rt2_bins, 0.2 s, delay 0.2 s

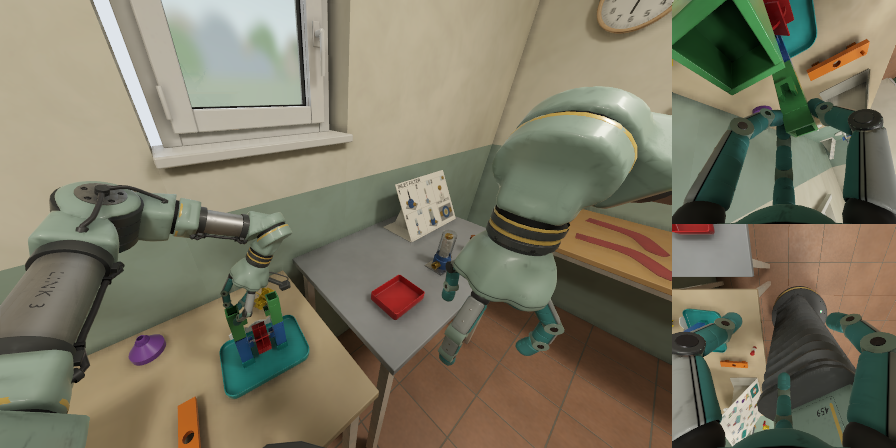R 345 -126 409, 2 0 -100, -95 -31 -2, 104, tips 0 -60 147, 52 30 146, -52 30 147. L 446 354 210, -34 41 -85, -72 -69 -5, 17, tips 0 38 146, 6 -2 146, -4 -3 146. Base. Head 12 30. Camera 115 19 687, 85 17 -50, 20 -98 0

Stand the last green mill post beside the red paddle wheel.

0 128 128 128 128 128 128 69 128 128 128 128 128 128 128 128 128 128 128 128 128 128 128 213 128 128 128 128 128 128 128 128 128 128 128 128 128 128
